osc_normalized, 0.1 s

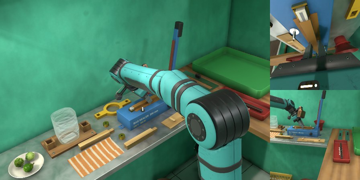R 562 -459 918, -20 -49 -85, 92 -38 0, 18. Camera 29 486 1656, 45 -72 -53, -87 -49 -7

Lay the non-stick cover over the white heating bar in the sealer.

[0.000, 0.000, 0.000, 0.000, 0.000, 0.000, 0.47]
